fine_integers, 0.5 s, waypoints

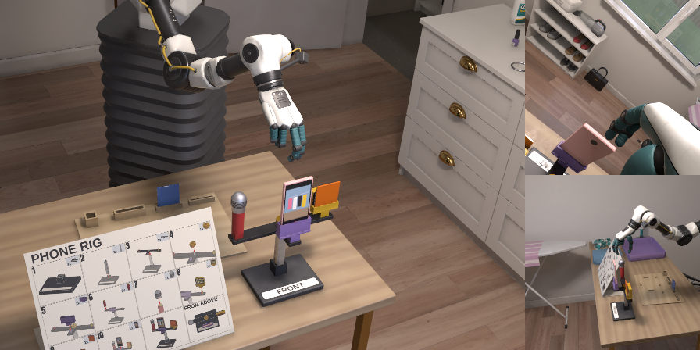R 541 -597 393, 2 -3 -100, 76 -64 4, 51, tips 15 14 125, 24 80 126, 6 80 125, -10 40 66, -21 39 60. Base. Camera 919 -2036 1373, -23 78 -58, 95 32 5
54145,-59675,39321,28142,13067,105,5096,1543,1379,12453,2394,7976,12573,604,7974,12505,-963,3999,6606,-2125,3857,5960,0,0,0

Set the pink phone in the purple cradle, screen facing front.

51381,-57307,39967,28224,13119,86,5077,1549,1385,12454,2391,7971,12575,601,7983,12506,-968,3997,6614,-2105,3859,5968,0,-2,-1
